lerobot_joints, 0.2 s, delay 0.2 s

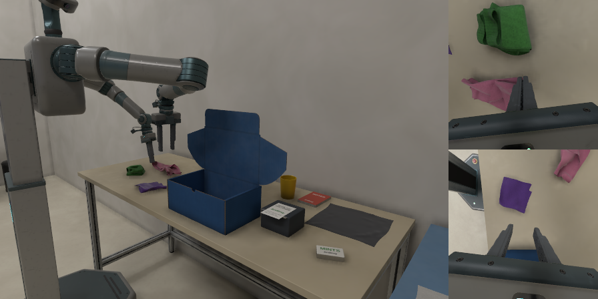R joints 84 49 -104 132 74 -74 -6, 440 -201 217, 0 8 -100, 100 0 0, 51. L joints 76 42 -118 97 83 -42 56, 550 208 47, 0 -27 -96, 0 96 -27, 2. Torso joints 876. Base. Camera -204 -1446 528, 61 76 -23, 78 -62 0
{"right_j1.pos": 83.8, "right_j2.pos": 49.4, "right_j3.pos": -104.1, "right_j4.pos": 131.5, "right_j5.pos": 74.4, "right_j6.pos": -74.4, "right_j7.pos": -5.7, "right_grip.pos": 39, "left_j1.pos": 76.2, "left_j2.pos": 42.1, "left_j3.pos": -117.5, "left_j4.pos": 97.1, "left_j5.pos": 82.8, "left_j6.pos": -42.1, "left_j7.pos": 56.1, "left_grip.pos": 1, "t1.pos": 876.4, "forward.pos": 0.0, "left.pos": 0.0, "turn_left.pos": 0.0}

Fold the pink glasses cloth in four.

{"right_j1.pos": 83.8, "right_j2.pos": 49.4, "right_j3.pos": -104.1, "right_j4.pos": 131.5, "right_j5.pos": 74.4, "right_j6.pos": -74.4, "right_j7.pos": -5.7, "right_grip.pos": 39, "left_j1.pos": 73.2, "left_j2.pos": 44.6, "left_j3.pos": -116.7, "left_j4.pos": 94.5, "left_j5.pos": 86.0, "left_j6.pos": -38.9, "left_j7.pos": 48.6, "left_grip.pos": 1, "t1.pos": 876.5, "forward.pos": 0.0, "left.pos": 0.0, "turn_left.pos": 0.0}
